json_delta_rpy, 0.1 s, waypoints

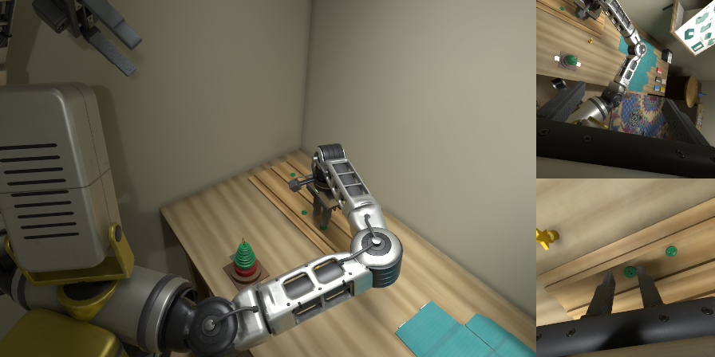R 486 -331 66, 0 0 -100, 75 67 0, 32. L 226 -44 581, 1 -71 -70, -54 -60 59, 110. Base. Camera -180 -378 754, 73 22 -64, 29 -96 0

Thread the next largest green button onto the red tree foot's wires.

{"right": {"position": {"x": 14.7, "y": -11.5, "z": -16.9}, "rotation": {"roll": -0.4, "pitch": 0.1, "yaw": 0.4}}, "left": {"position": {"x": -0.3, "y": -0.6, "z": 0.1}, "rotation": {"roll": 0.2, "pitch": -0.2, "yaw": 0.4}}, "base": {"forward": 0.0, "left": 0.1, "turn_left": 0.0}}
